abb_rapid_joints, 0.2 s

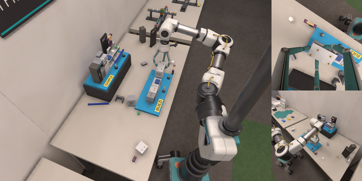R joints 85 117 -70 102 -83 100 94, 250 -615 151, -1 0 -100, 31 95 0, 56, tips 0 -32 198, 31 18 199, -30 18 199. Torso joints 277. Base. Camera 359 336 1084, 6 -60 -80, -100 -6 -3
MoveAbsJ [85.4,117.4,-69.7,102.2,-83.4,100.1,93.9], vmax, fine, tool0;
g_MoveTo 55.6;
Set_thumb [0.0,-31.8,198.0];
Set_index [30.7,17.5,198.8];
Set_middle [-30.4,18.2,198.8];
Set_torso [276.7];
Set_base [0.0,0.0,0.0];

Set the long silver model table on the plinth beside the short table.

MoveAbsJ [84.6,118.3,-75.3,103.2,-84.0,93.9,93.5], vmax, fine, tool0;
g_MoveTo 41.1;
Set_thumb [0.0,-20.5,195.8];
Set_index [7.7,7.9,192.8];
Set_middle [-6.7,9.6,192.8];
Set_torso [278.0];
Set_base [-0.1,-0.1,0.0];
